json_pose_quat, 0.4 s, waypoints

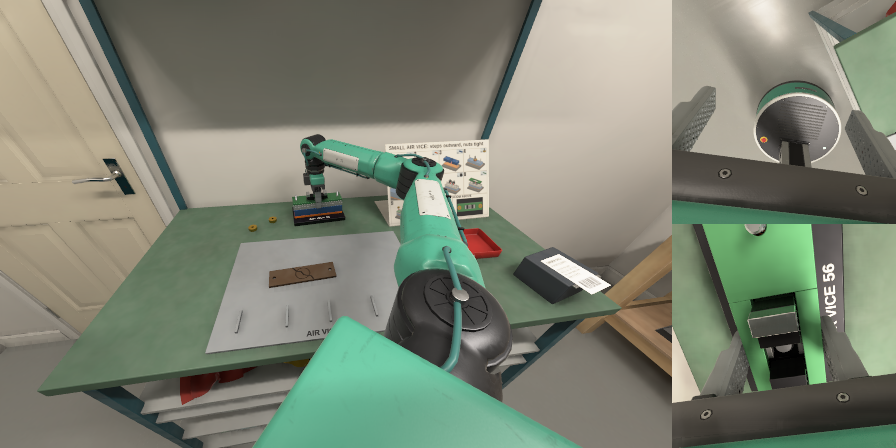R 567 -686 69, -1 0 -100, -70 71 0, 56. L 671 208 326, 0 0 -100, 0 -100 0, 110. Base. Head -58 36. Camera 102 -78 510, 43 -69 -59, -85 -53 0
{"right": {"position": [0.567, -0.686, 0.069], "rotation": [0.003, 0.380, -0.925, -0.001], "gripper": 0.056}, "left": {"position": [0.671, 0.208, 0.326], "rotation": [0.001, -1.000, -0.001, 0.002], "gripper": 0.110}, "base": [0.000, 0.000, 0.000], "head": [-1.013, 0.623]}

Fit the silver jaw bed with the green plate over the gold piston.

{"right": {"rotation": [0.005, 0.375, -0.927, -0.001], "gripper": 0.070}, "left": {"position": [0.671, 0.209, 0.326], "rotation": [0.000, -1.000, -0.001, 0.001]}, "base": [0.000, 0.000, 0.001]}
